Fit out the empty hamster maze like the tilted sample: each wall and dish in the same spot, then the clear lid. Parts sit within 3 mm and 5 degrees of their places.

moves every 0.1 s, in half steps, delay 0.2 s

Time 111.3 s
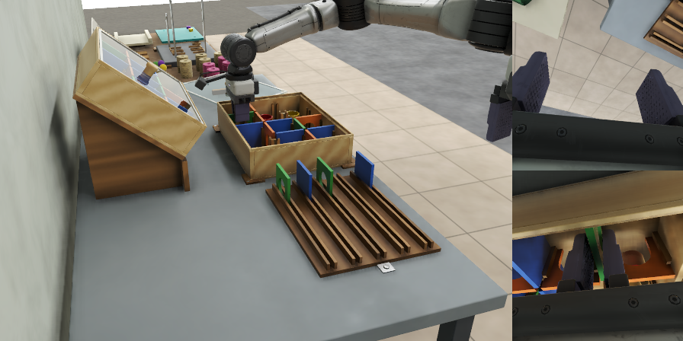C527 R486619553500600500471500596014e562552579 L583566383500600500448500585094e641532327

R524464414500450500500
R532484383500436500500
R535496370499432498500
R537500371499434498500e464482467 Le502500499
R537500371500434500500
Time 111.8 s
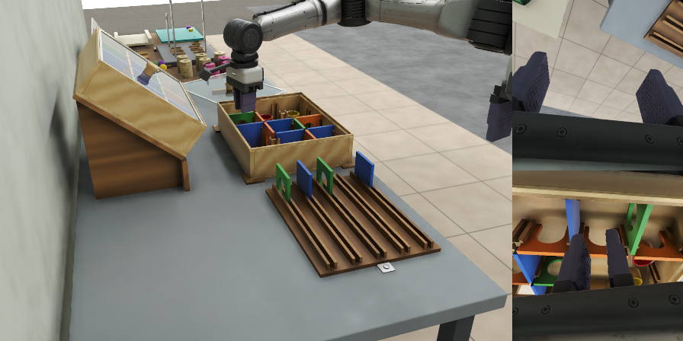C527 R492608534499600500438500578024e560551577 L583566383500600500448500585094e641532327

R536498372500434500500
R537502371499434498500
R537500371499434498500
R537498371498434501500e450480427
R536500372498434501500e450482420
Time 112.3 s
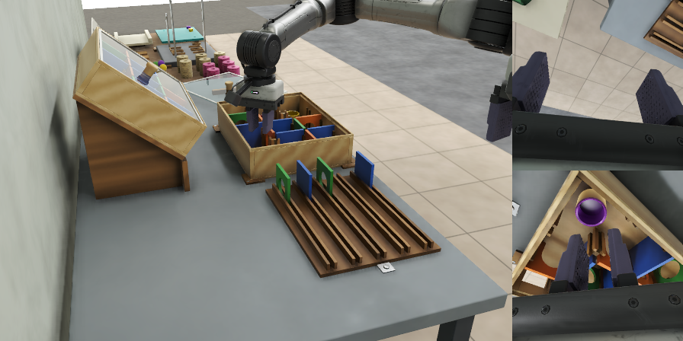C527 R501608500500600500404500528024e547546563 L583566383500600500448500585094e641532327

R534500377500438500500e453482412
R529512405500450500500
R519518438500466500500
R508516473499484498500
R502506492
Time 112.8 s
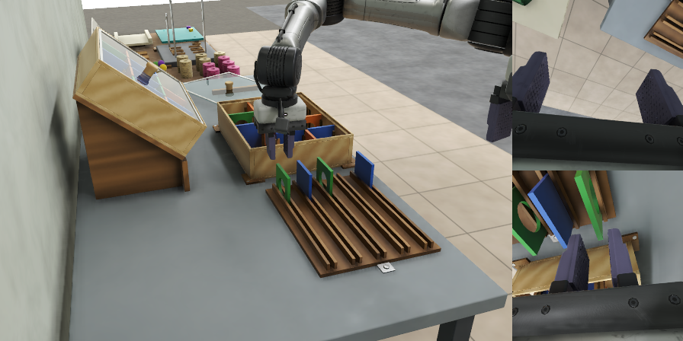C527 R510610470500600500403500475024e537543544 L583566383500600500448500585094e641532327

hold
hold
R498520501
R498540501500500500476
R500542500
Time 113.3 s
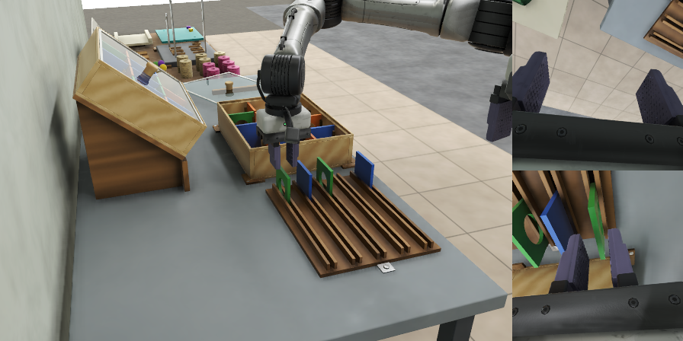C527 R510611468500600500404500471024e536544542 L583566383500600500448500585094e641532327

R500528500
R500514500
hold
R500500500
hold
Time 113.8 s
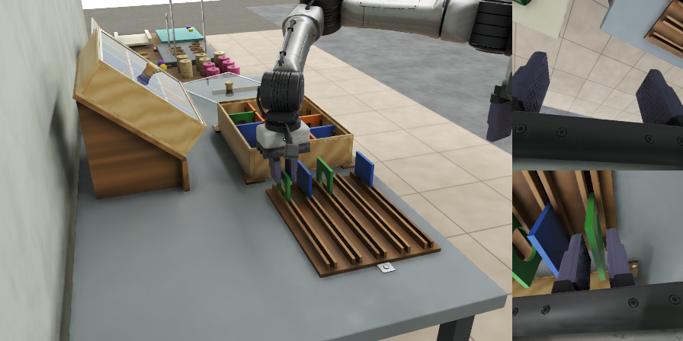C527 R510619468500600500404500471011e536547541 L583566383500600500448500585094e641532327

hold
hold
R500472500
R500442500
R498412505e509464518
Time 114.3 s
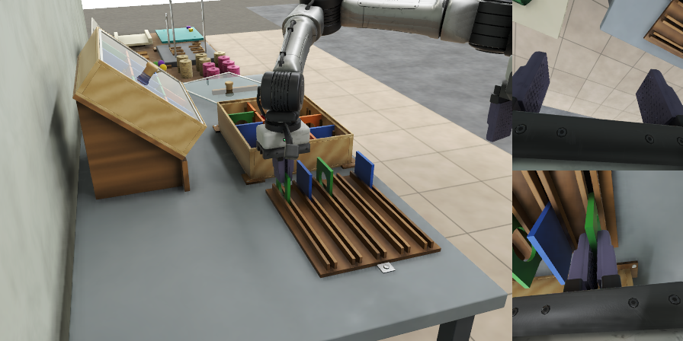C527 R510617468500600500404500471005e536547542 L583566383500600500448500585094e641532327

R500402516500500500500e514458522
R500418550
R501450586
R500474611
R499494616
